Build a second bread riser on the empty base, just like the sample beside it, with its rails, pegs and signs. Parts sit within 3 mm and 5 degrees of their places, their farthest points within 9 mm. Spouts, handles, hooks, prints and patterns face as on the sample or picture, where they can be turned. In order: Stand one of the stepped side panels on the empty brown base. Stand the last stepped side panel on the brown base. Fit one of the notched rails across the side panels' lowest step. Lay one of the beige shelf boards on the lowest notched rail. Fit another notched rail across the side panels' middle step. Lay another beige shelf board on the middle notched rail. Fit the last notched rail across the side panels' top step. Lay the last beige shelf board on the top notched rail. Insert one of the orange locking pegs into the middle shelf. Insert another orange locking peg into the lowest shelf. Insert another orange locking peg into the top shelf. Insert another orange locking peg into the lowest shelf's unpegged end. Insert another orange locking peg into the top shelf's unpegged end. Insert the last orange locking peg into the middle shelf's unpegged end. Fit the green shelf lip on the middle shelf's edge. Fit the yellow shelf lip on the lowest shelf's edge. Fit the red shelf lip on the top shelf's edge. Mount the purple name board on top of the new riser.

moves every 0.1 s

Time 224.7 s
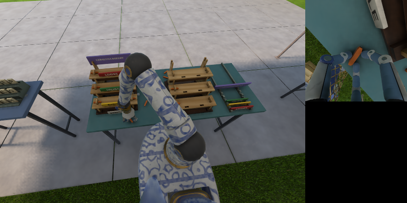C558 R456708343499600502579500561027t500480647i519511646m481511646e485576345 E493560

Rt500505500i496497500m504497500
R497503502t500505500i496498500m504497500
Rt500499500i496498500m504497500
Rt500499500i501500500m504497500
Rt500503499i498498499m502498499
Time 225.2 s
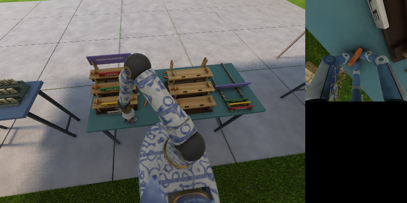C558 R456708343499600502579500561018t500483647i515509647m485509647e484576345 E493560

Rt500509497i494495497m505497497
Rt500512495i489492494m509494495
R498503503t500512495i489492494m509493495
R499498503i493493496m506492496
R500491504i498493498m502493498
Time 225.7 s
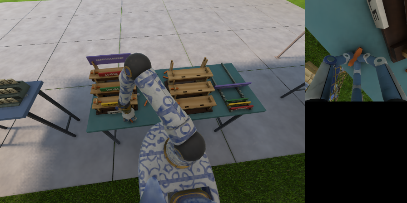C558 R456707343499600502579500561008t500485647i507508644m493508644e485575345 E493560

R505481507500497499500i496494496m505494496e502457467
R513472513500495499500e515450470
R523468519499493499500
R530467524499491499500
R534470528499490499500
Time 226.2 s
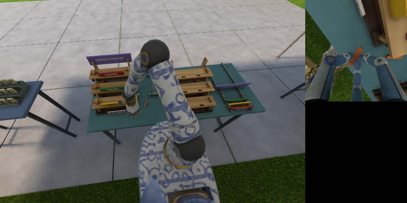C558 R467692349499600501573500568008t500485647i506508643m493508643e502564348 E493560

R536472530500489499500
R535474531500488499500
R535474531499487499500
R534474534499486500500
R532473537500486500500e540461461
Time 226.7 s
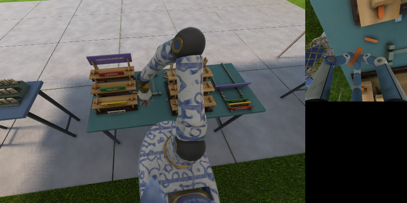C558 R488677365500600501556500583008t500485647i506508643m493508643e527556348 E493560

R532472538501486501500e539462458
R534472537501485501500e536463455
R534473538501486501500
R534472540501486501500
R534472541501486502500
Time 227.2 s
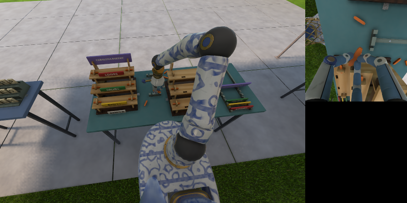C558 R509663381500600501531499595008t500485647i506508643m493508643e545555345 E493560

R535472542501486502500
R537472543502487502500
R538471545502488502500e526473456
R539472548502489502500e526476459
R541474551503490502500e523478462
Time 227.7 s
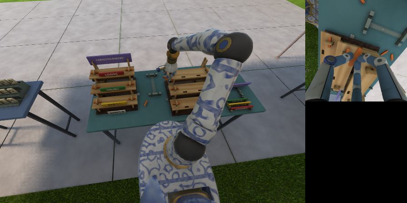C558 R530650398501600500506500600008t500485647i506508643m493508643e558559344 E493560

R543478555504492502500e523481467
R546483560505493502500
R542493559506496502500
R535501554507499501500
R527503546508501501500
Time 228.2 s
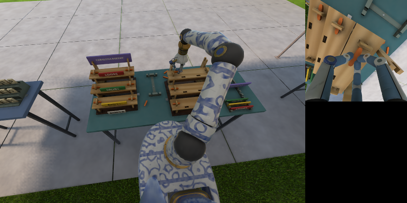C558 R548651415501600500489501599008t500485647i506508643m493508643e563572353 E493560

R520501538
R517497533
R516494531
R515490529
R514485528507504501500
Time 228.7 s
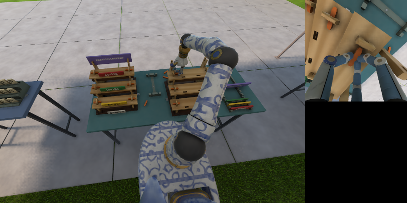C558 R550658418501600500488500599008t500485647i506508643m493508643e563577355 E493560

hold
R514482529
Rt500509496i496494498m503494498
Rt500504498i498498499m501498499
Rt500499500i501500500m499500500
Rt500499500i501500500m499501500
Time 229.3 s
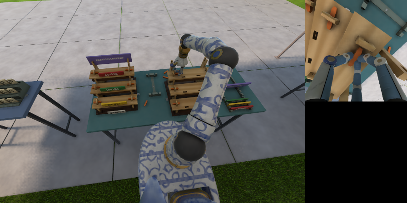C558 R550658418501600501488499599009t500484647i507509644m493509644e563577355 E493560

Rt500498500i502501500m499501500
R514482528t500498500i502501500m498501500
Rt500495500i505502500m495502500
R514480528t500494500i508502502m492502502
R514477528i508501502m492501502
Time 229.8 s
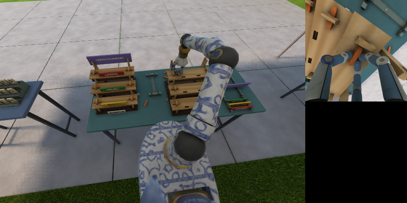C558 R550658418501600501488499599017t500480647i510510644m489511644e563576355 E493560

R514475528t500499500i506500502m494500502
R515474527
R515476527i502500501m498500501
Ri502500501
hold
